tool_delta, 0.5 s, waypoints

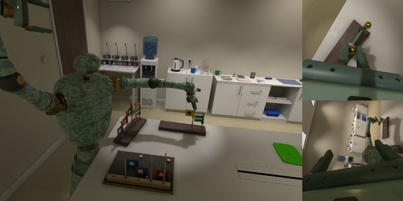R -449 7 874, 76 21 61, 19 84 -52, 110. L 391 670 1402, 36 93 9, 23 0 -97, 20. Base. Camera 901, 1 40 92, 100 -3 0

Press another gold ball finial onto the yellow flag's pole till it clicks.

R500500499 L499499501500498500517 B500500500
